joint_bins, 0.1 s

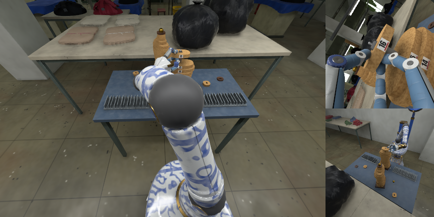R joints -50 20 -30 108 81 -65 132, 625 4 340, 72 -69 4, 4 -1 -100, 14, tips 0 -26 147, 8 6 145, -6 6 145. Torso joints 342. Base. Head -7 49. Camera 18 142 644, 66 -8 -75, -12 -99 0

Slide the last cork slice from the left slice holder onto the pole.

128 128 128 128 128 128 128 35 128 126 128 131 130 128 126 129 128 128 128 128 128 128 128
